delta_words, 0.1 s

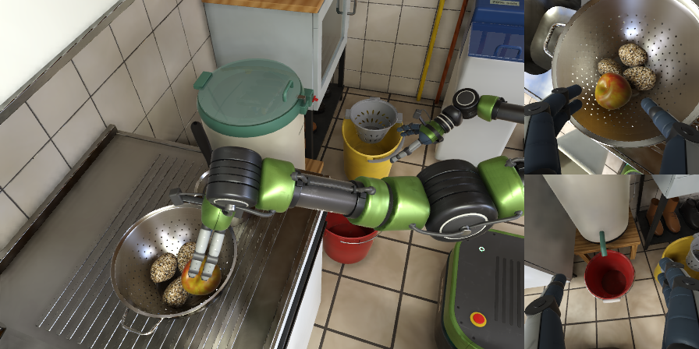R 358 1020 967, -69 69 24, 39 7 92, 126, tips 0 -75 146, 12 74 147, -12 74 147. L -171 659 388, -40 88 -25, -1 27 96, 84, tips 0 51 146, 12 -50 147, -12 -50 147. Camera 1627, -7 76 65, 100 9 0

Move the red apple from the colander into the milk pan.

R right 0 L left 7 down 36 near 5 tipaway 2 tipright 2 open 1t500501500i500500500m500500500
